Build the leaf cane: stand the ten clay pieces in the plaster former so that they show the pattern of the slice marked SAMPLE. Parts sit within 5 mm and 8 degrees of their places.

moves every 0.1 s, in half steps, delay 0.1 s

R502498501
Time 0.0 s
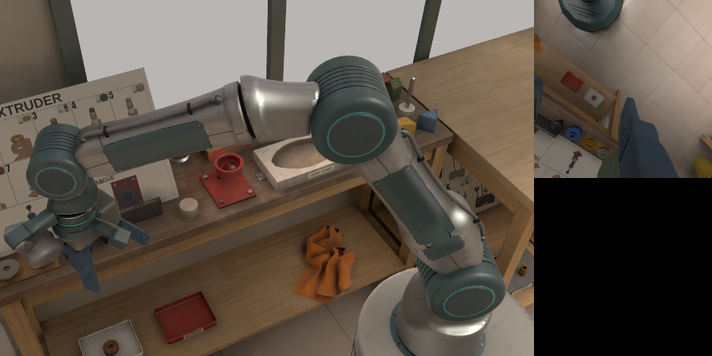C543 R436701404499600500437500423090e530620411

B505498500
B517494500
R502496501 B531490500
B538488500
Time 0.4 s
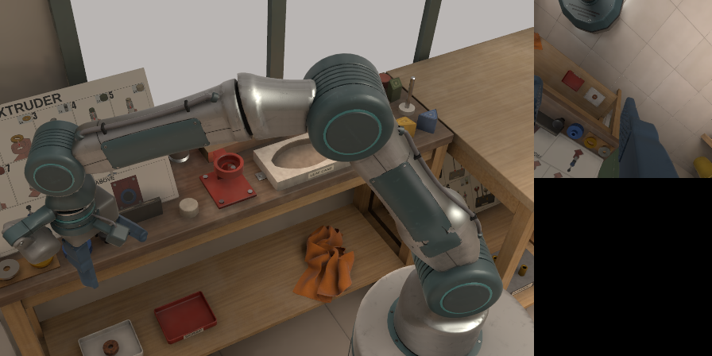C543 R433701409499600500437500423090e526620417

B533489500
B519493500
hold
hold
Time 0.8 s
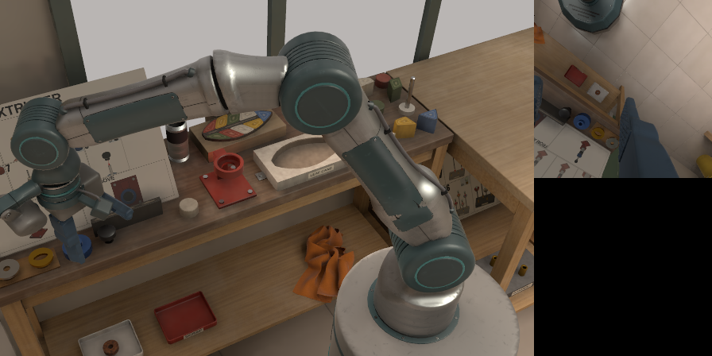C543 R428701417500600500437500423090e522620424

hold
hold
hold
hold
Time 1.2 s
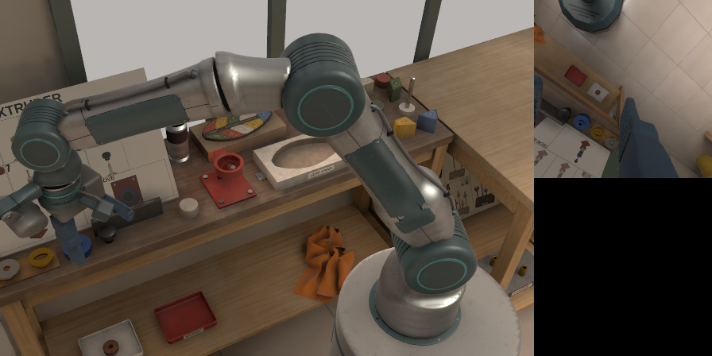C543 R428701417500600500437500423090e522620424

hold
R513500515500496500460
R525506534500490500460
R545512566500480500460
R561518590500470500460
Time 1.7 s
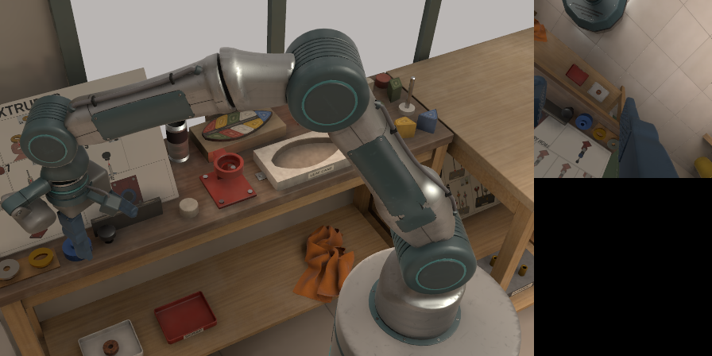C543 R432703423500600500442500418066e525618427

R575520609500466500470
R578522614500464500500
R579524616500462500500
R577524617500462500500
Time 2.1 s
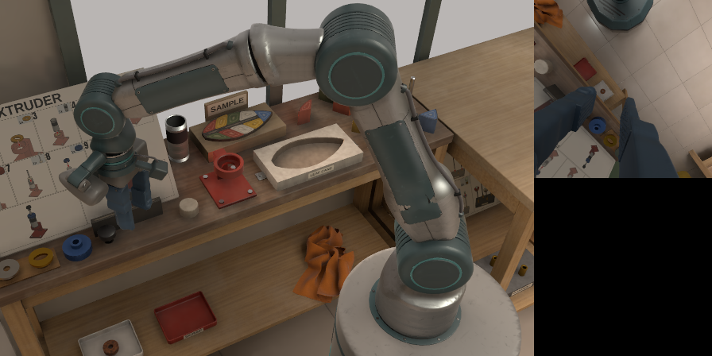C543 R447708446499600499464499407036e536612434

R579524616502462499500
R579524616502464499500
R579524618502464499500
R577524619502462499500
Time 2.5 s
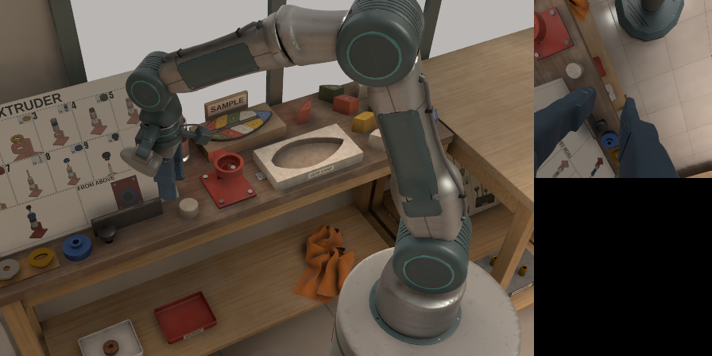C543 R462714470499600499489499401036e543610441

R577524619502462499500
R579524616502462499500
R577526619502464499500
R577526619504462499500
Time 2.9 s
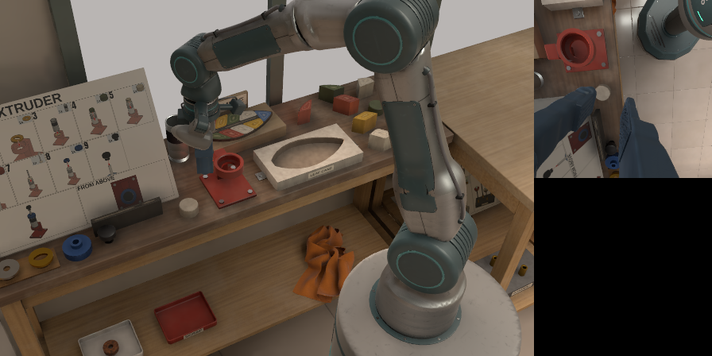C543 R477719494499600498516499401036e547610448

R577526619504462499500
R577524617502462499500
R577524617502464499500
R575526617502464499500
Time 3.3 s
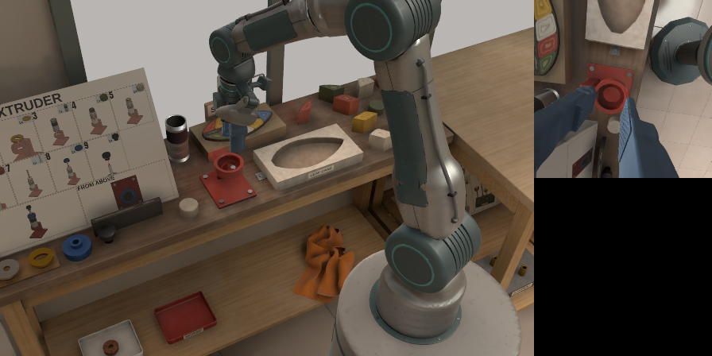C543 R492724517499600499541499409036e548612458

R577526617504462499500
R577526619504462499500
R577524617504462499500
R575526617501464498500
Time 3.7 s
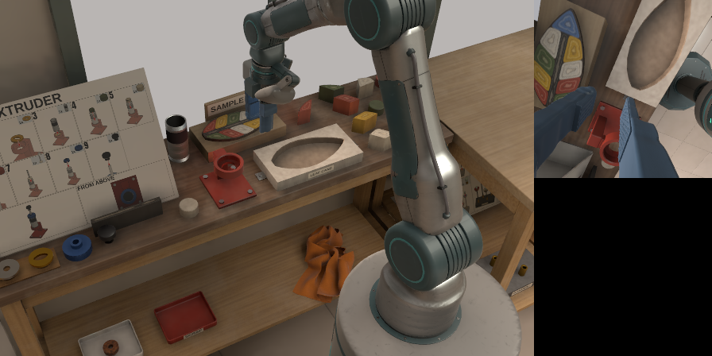C543 R507730541499600499563500423036e550617472

R575526617501464498500
R575526617502462499500
R574524614502464499500
R566522603504466499500
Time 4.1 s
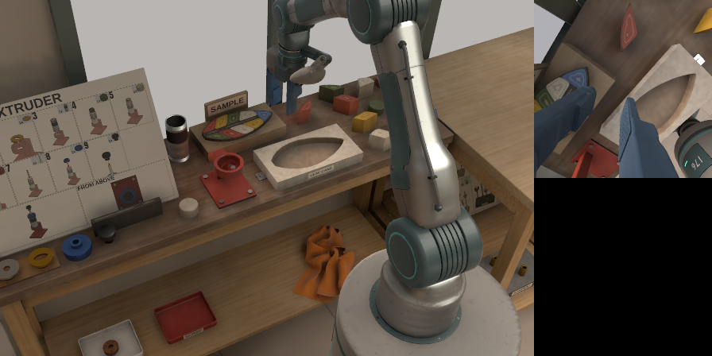C543 R522735565500600498581499441036e553626488

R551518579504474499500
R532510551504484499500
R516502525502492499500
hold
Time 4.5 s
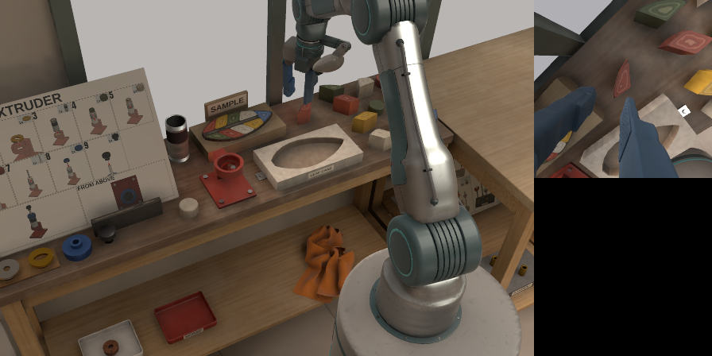C543 R529738577500600499588500453036e555632496

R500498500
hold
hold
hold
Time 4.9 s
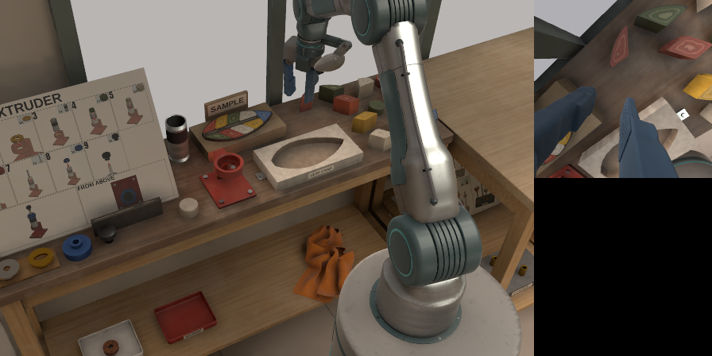C543 R529739577500600500588500453036e555632496

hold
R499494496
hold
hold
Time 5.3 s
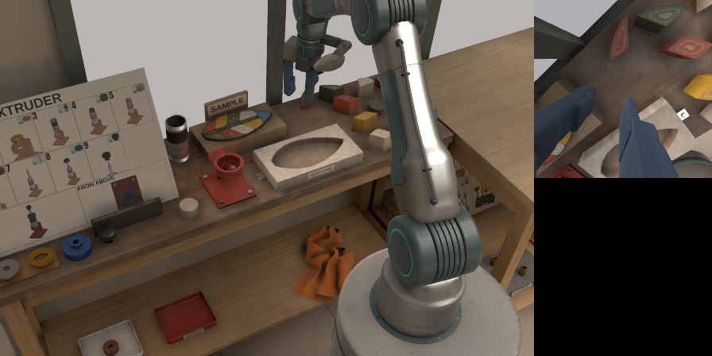C543 R529738577500600500588500453036e555632496

hold
R504498507504500499500
R510498518509502495500
R518502539516502491500
R523504556521502487500
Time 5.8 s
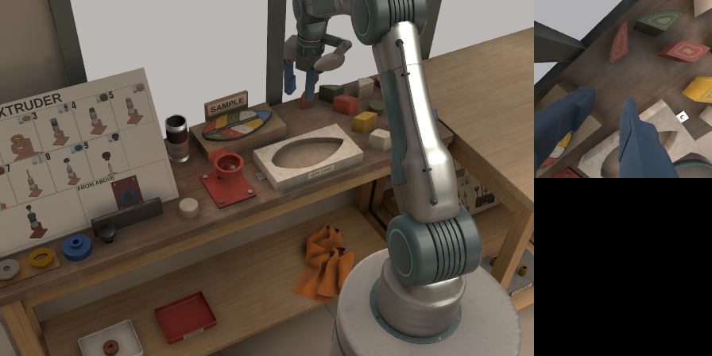C543 R530738580502600503588500452036e555633496

R526506567523502487500
R526506565523504487500
R522502552520502490500
R514500531515502493500
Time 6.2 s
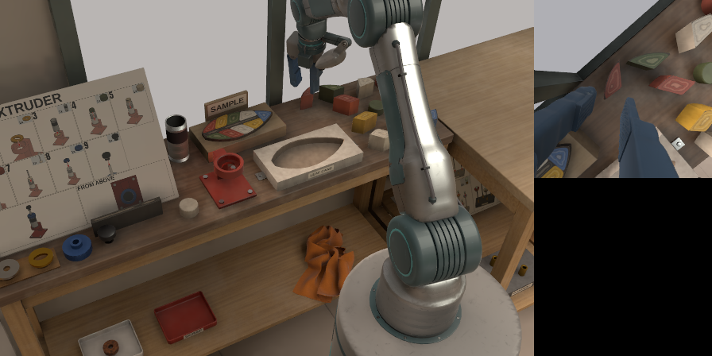C543 R535740593511598518587500450036e554636500

R508496514
R503496503504500499500
hold
hold
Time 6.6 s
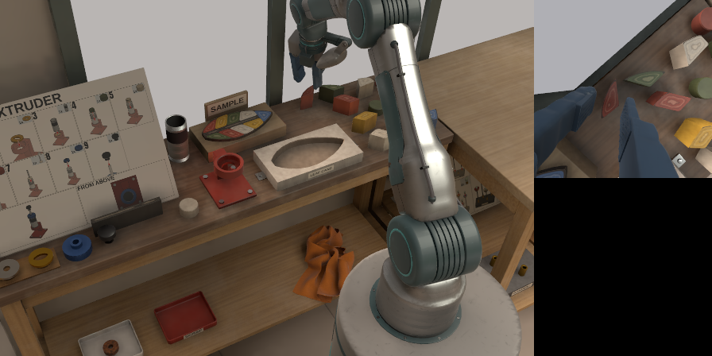C543 R536740596512597522587500450036e554636500

hold
R501510498
R501526498501500498500
R501542498
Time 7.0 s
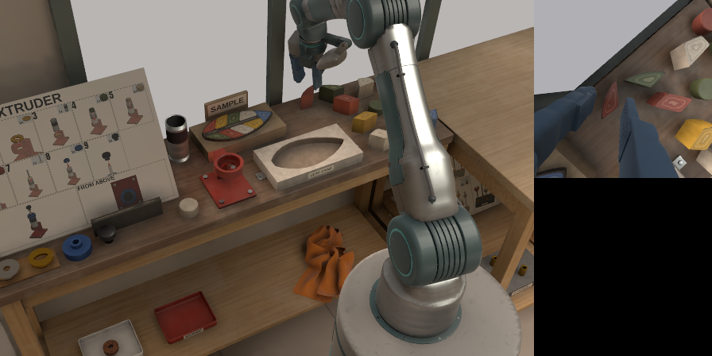C543 R537743596513597523587500450036e553637501

R499544498
R501536498
R499522498500500500476
hold
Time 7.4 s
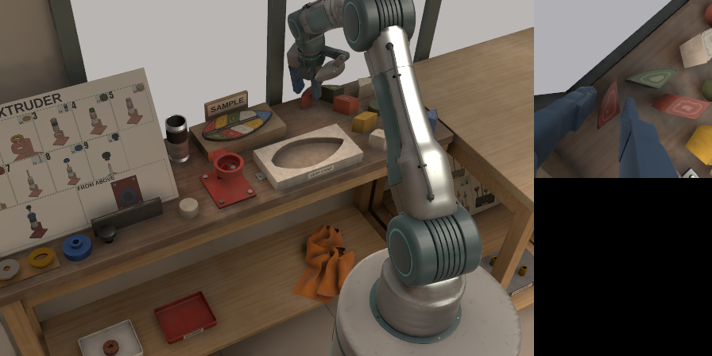C543 R537751597514596523587499450034e552640503

R496500499
hold
hold
hold
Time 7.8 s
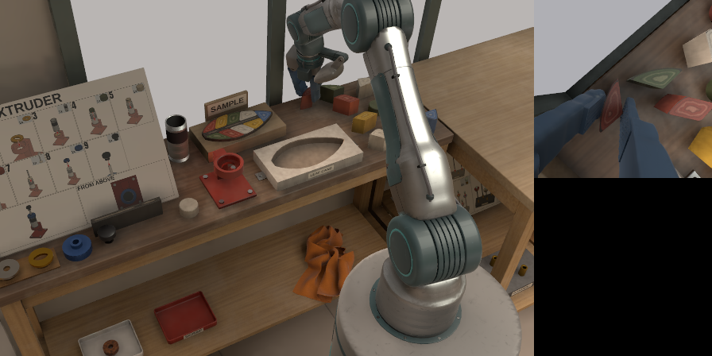C543 R536751597514596523587499450024e552641504

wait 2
R499478498
R499456498
R499426496
R500416492
R493432475
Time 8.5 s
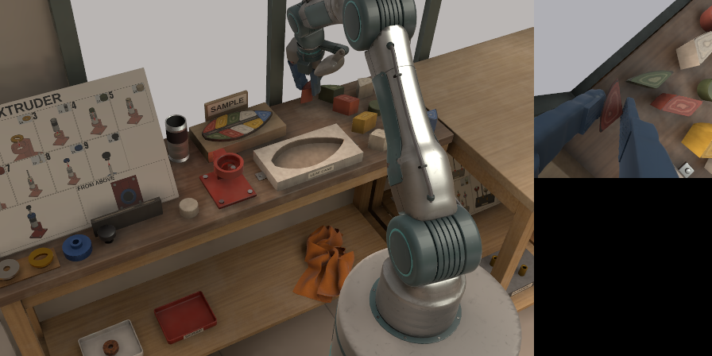C543 R536742597514596523587500450024e553636500

R485462450500498500500
R475486416
R467492391500496500500
R463494375
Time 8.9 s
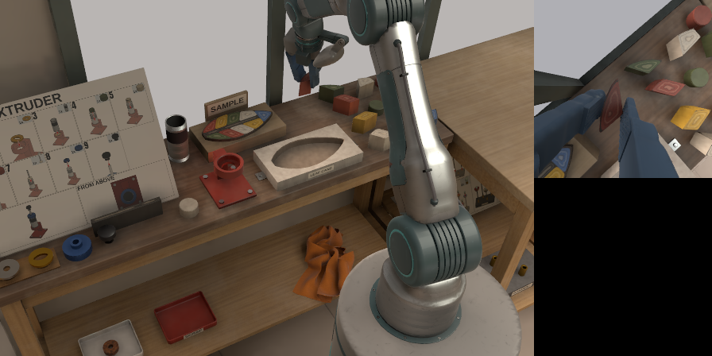C543 R532735585513596523587500451024e553627489

R462496372498496501500
R462496372498496501500
R462500374498496501500
R464512379498496501500
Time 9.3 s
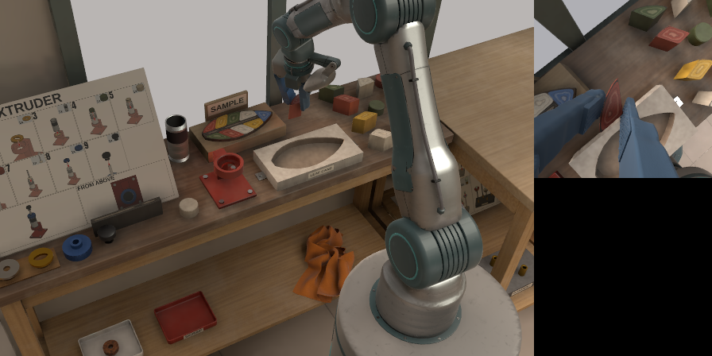C543 R525735560512596524589500454024e552617473

R467526389498496501500
R475530416
R483524444498498501500
R494514473
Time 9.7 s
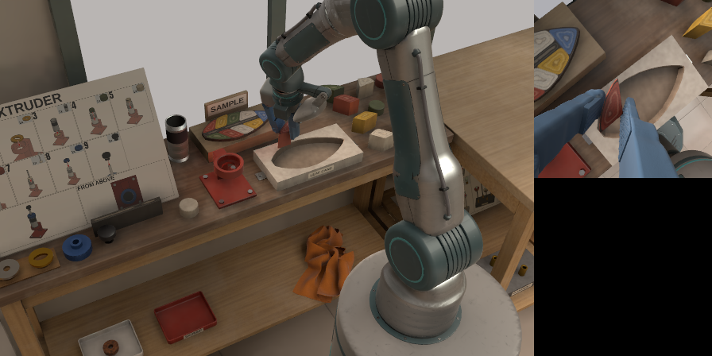C543 R519740540512596525590500456024e551614466

hold
R501498498
hold
hold
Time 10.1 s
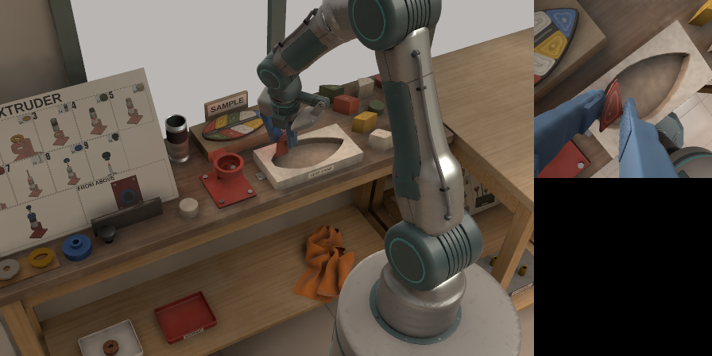C543 R518741538512596524590500456024e550614466

R501498498499502496500
R501498496495506491500
R499502496495506489500
R499506498498504492500
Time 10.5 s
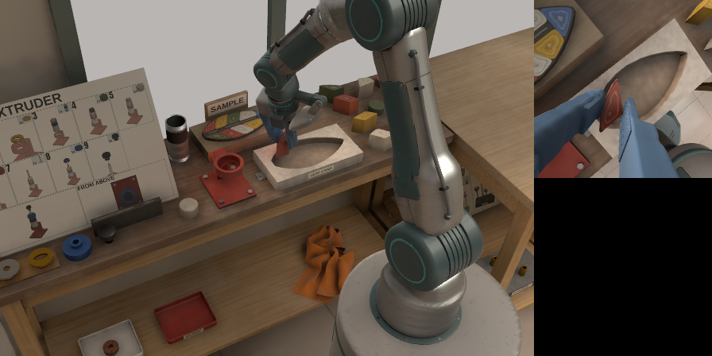C543 R518742538517596521589494454024e548616467

R499508498
R499508496
R499508496
R499510498
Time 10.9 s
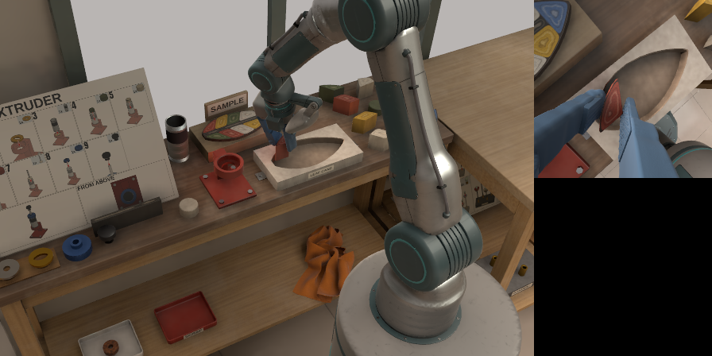C543 R518744537518596521588493453024e547617468

R499510498
R499510498
R498508499
R498508499
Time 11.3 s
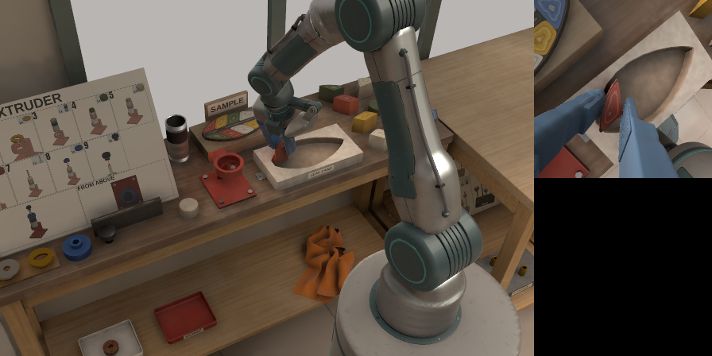C543 R518746538518596521588493453024e546618470

R496508499
R493506498
R491504498
hold
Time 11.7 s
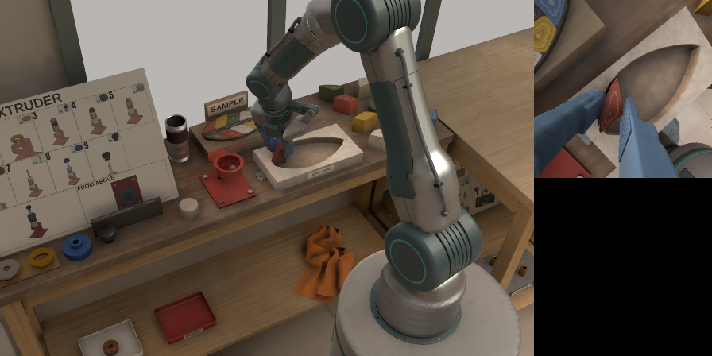C543 R516748538518596521588493453024e544619471

hold
hold
R501500498498500501510
R501498498498500501509
R503498497
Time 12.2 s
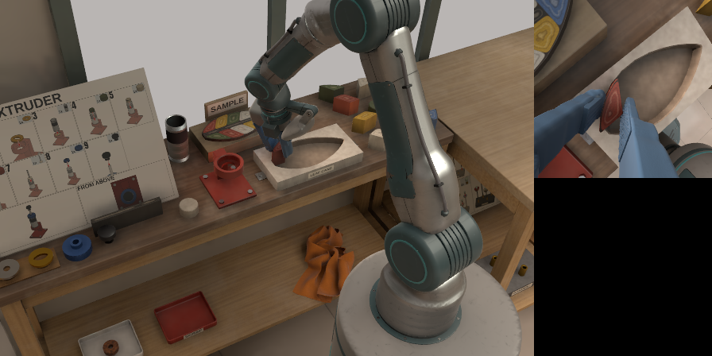C543 R516748538518596521588493453024e544619471

R503494495
R500476492
R495458491
R499448502501504502500
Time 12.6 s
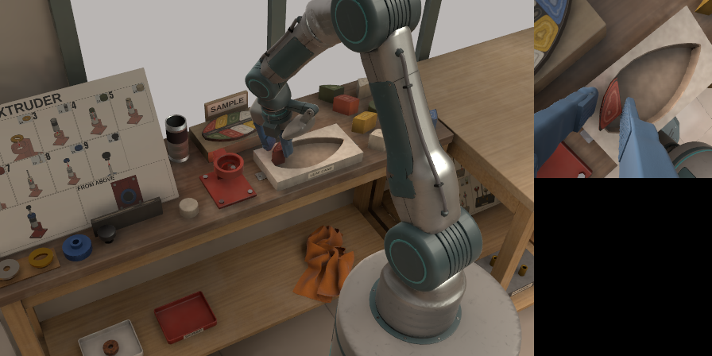C543 R516746537518596520588493453034e546617468

R510452518502512506500
R528470550500530513503
R543488581499544519503
R554500605497556524503
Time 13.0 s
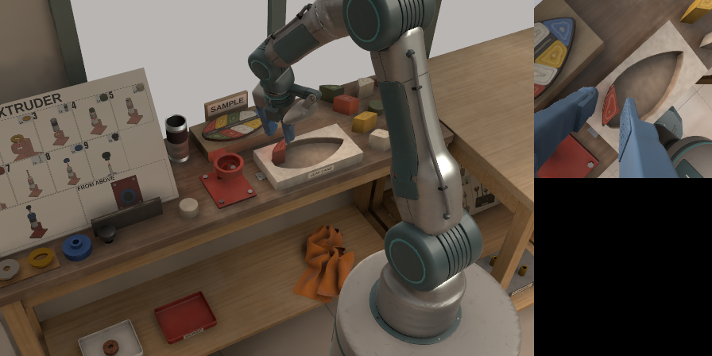C543 R519738543515597518581499442034e550617471

R559500612497562526500
R562498615495564526500
R560498616495564525500
R560498618492564523500
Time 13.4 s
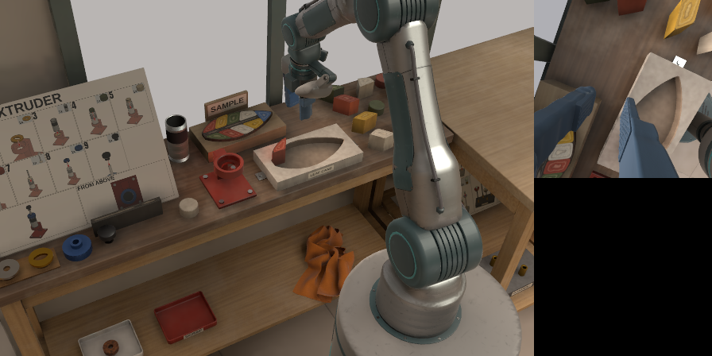C543 R530738566503599510549507413037e557624487

R560498616492564521500
R559502612489562520500
R553508601489556518500
R539514576491542513500
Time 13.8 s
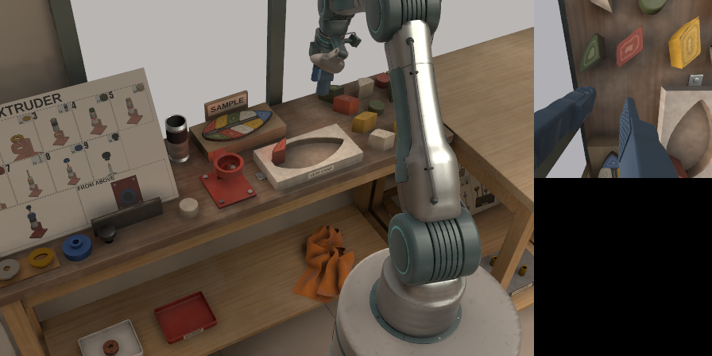C543 R542739590491600503506504400037e564639504

R525514549496528507500
R510506520499514504500
hold
hold
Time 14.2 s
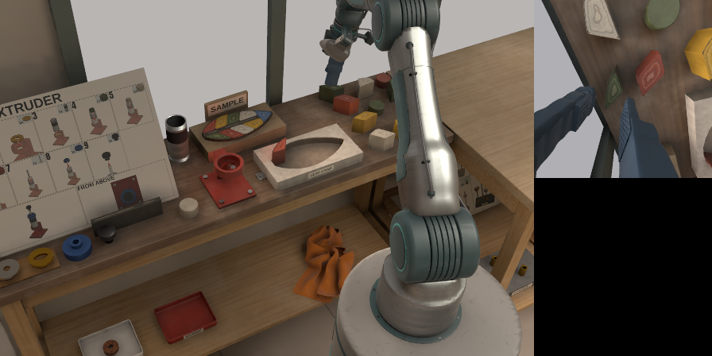C543 R547741599486599501488499401037e566645510

hold
hold
R499512498
R499526498
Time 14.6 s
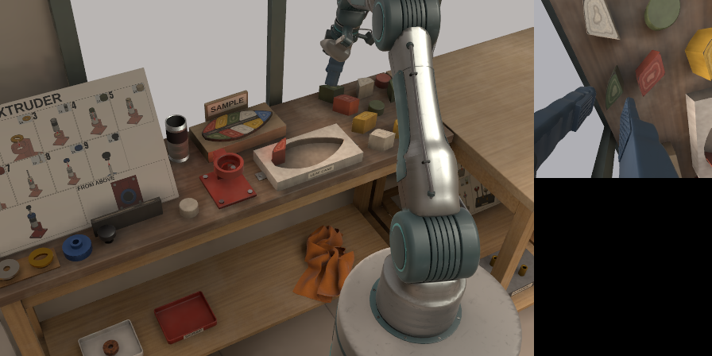C543 R547741599486599501489500401037e566645510

R499538498
R499540498502500499500
R501532496
R499520496502500499476
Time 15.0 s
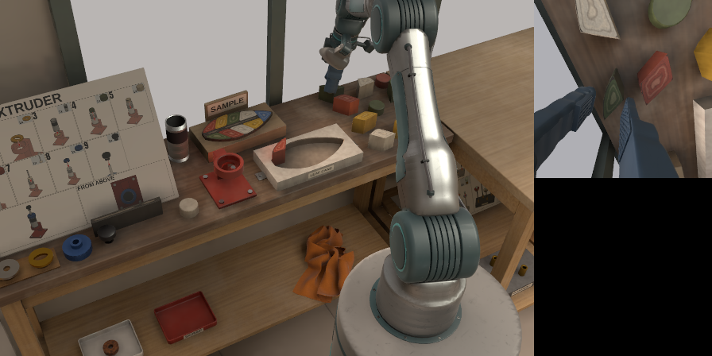C543 R546749599486599502489500401037e566648512

R500506500
R501500502500500500500
hold
hold
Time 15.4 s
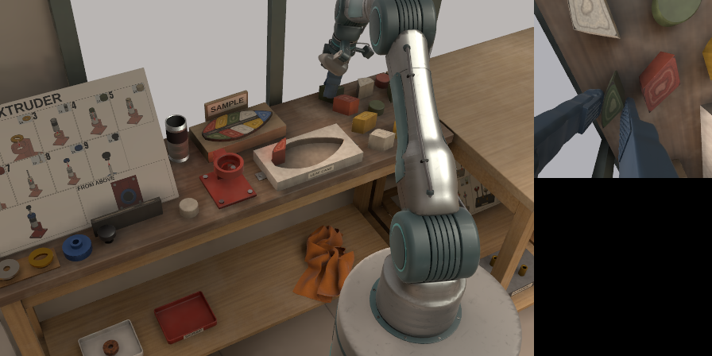C543 R546751600486599501489500401025e566649513

hold
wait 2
R499476498
R499452498
R499418496500502500500
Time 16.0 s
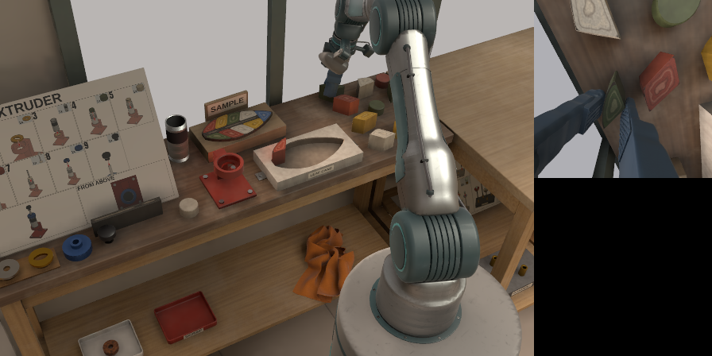C543 R546747600486599502489500401024e566647511

R498404492499508498500
R494418479497528497500
R487450462493550496500
R479480444490572495500
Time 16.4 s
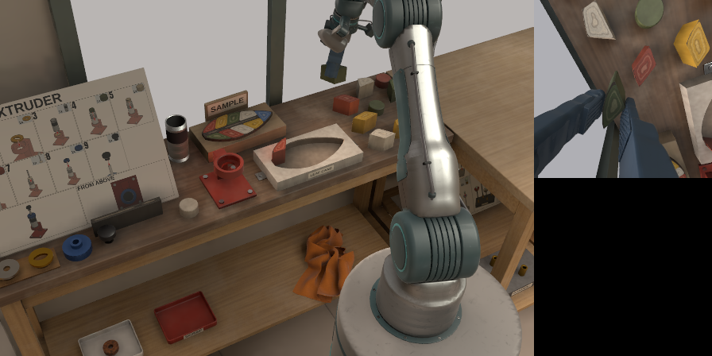C543 R545733596488599502471498404024e565640505

R474490435490586495500
R472496429489594493500
R472496429489596493500
R472496429491596492500
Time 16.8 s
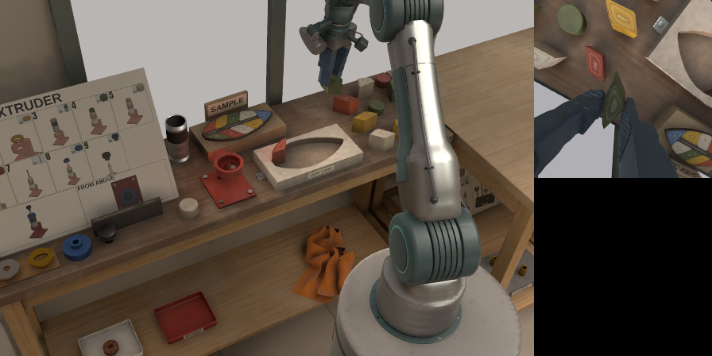C543 R540732583493600501420495440024e562631497

R472496429493596492500
R472496427495598491500
R472496429497598490500
R472496429500598492500
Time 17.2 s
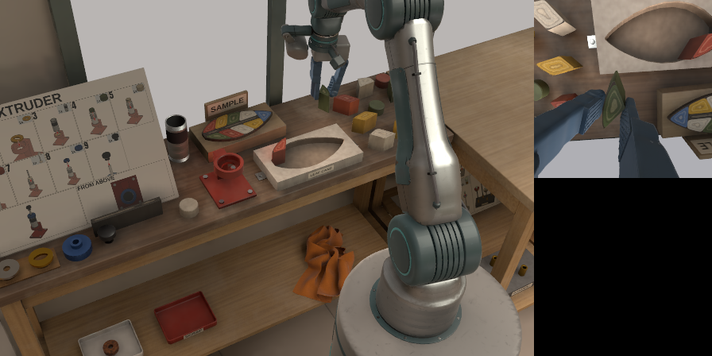C543 R534732569499600500400499504024e559625488

R472496429500596492500
R472496429500596492500
R472496429502598491500
R472496429503598491500
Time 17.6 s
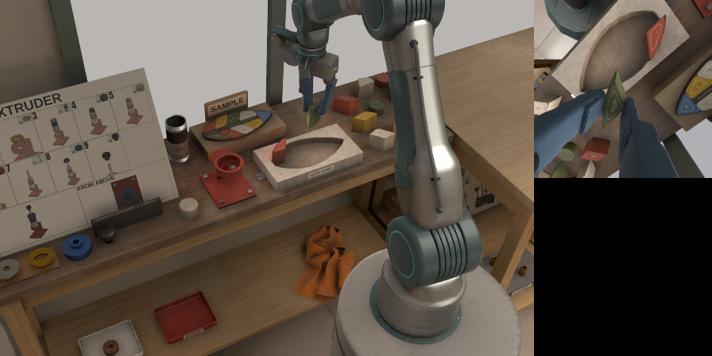C543 R529732555505600499425504566024e556620480

R472496429505596490500
R472496429505596490500
R473496431505594490500
R475500439506584492500
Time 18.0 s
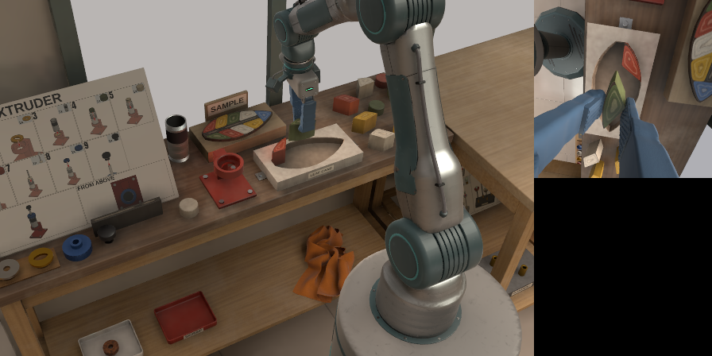C543 R523732541510599499482503598024e553616472

R481506451506566492500
R489526470505540494500
R495544485501520498500
R498548494
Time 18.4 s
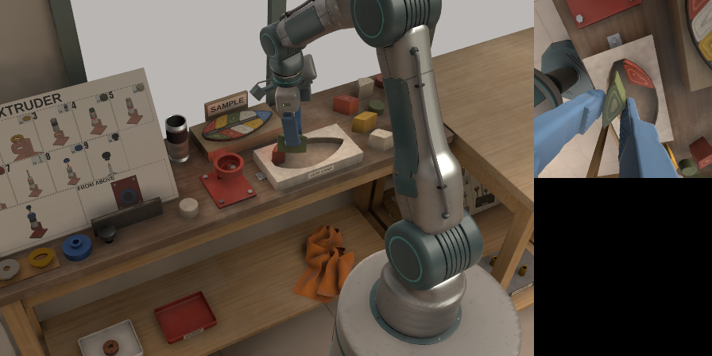C543 R521737535514599498515500599024e551617471

R501536498
R501518496
hold
hold
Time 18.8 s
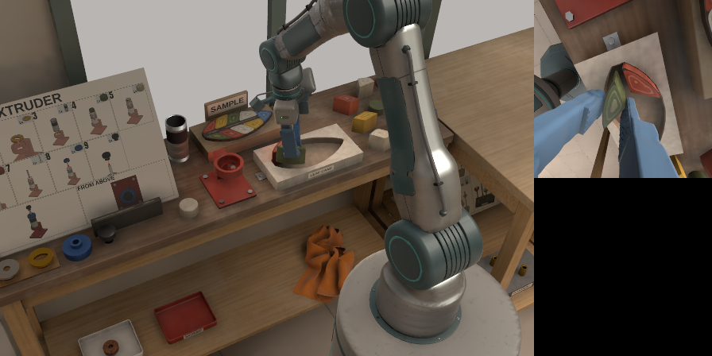C543 R520743534513599498515500599024e549618473

hold
R502496499
R504496499502500501500
R506494498507498502500
R505496496509498502500
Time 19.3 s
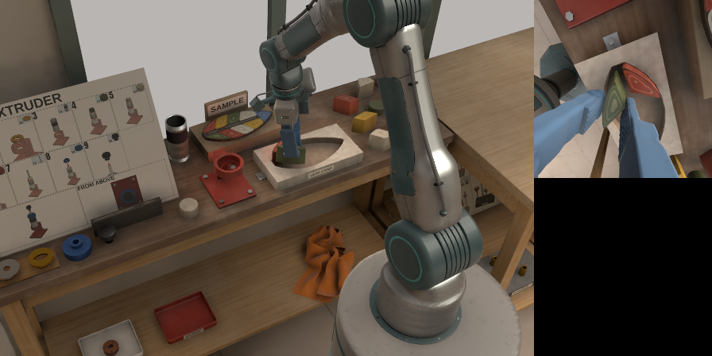C543 R521743535513599498515500599024e550618472

R503502495
R499508496
R499510496
R499510496
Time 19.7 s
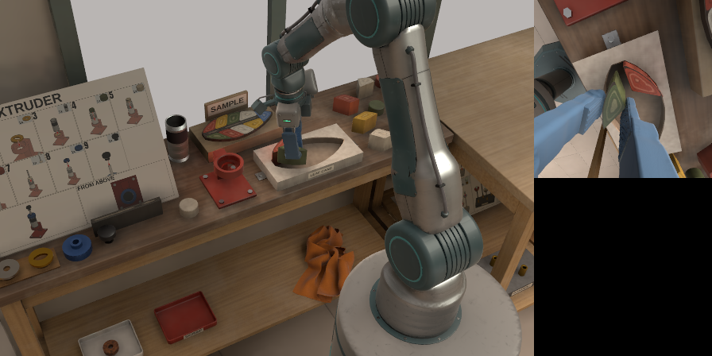C543 R521744534513599502515496599024e550617472

R501508496
R499508496
R499508496
R499510496
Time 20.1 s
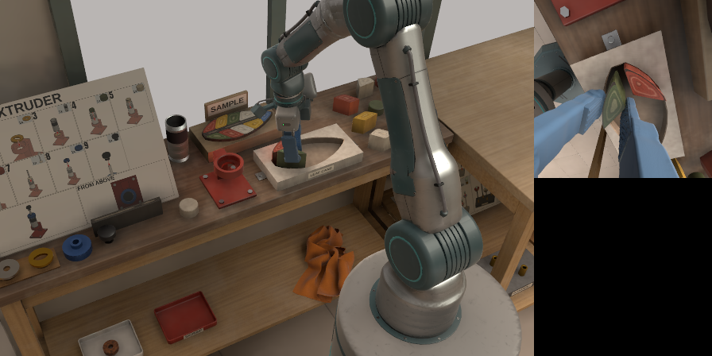C543 R521746534512599502515496599024e549618473

R498508494
R496506493
R496502493
hold
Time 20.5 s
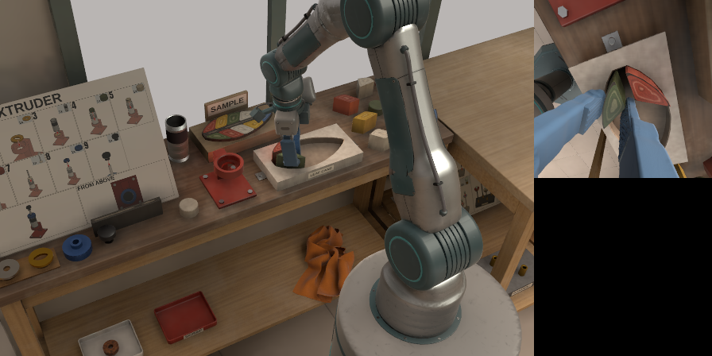C543 R520748533513599502515496599024e548619474

hold
hold
R499498498502500499510
R500496500502500499509
hold
